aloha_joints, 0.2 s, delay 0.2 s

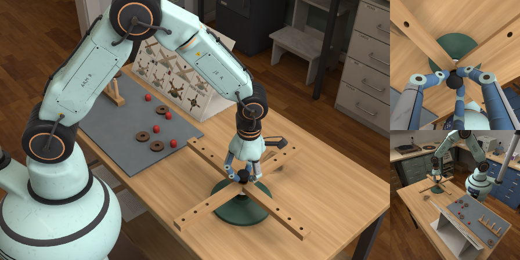R joints 51 29 108 6 41 120, 296 -372 114, 1 1 -100, -100 -7 -1, 26, tips 0 -21 146, 19 0 145, -11 21 145. Torso joints 317. Base. Camera -504 -771 1039, 62 44 -65, 57 -82 -1
[0.899, 0.502, 1.887, 0.107, 0.711, 2.088, 0.19, 0.000, -0.021, 0.146, 0.019, 0.000, 0.145, -0.011, 0.021, 0.145, 0.317, 0.000, 0.000, 0.000]

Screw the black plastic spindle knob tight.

[0.897, 0.499, 1.890, 0.105, 0.713, 2.099, 0.27, 0.000, -0.030, 0.146, 0.027, 0.008, 0.146, -0.021, 0.022, 0.146, 0.317, 0.000, 0.000, 0.000]
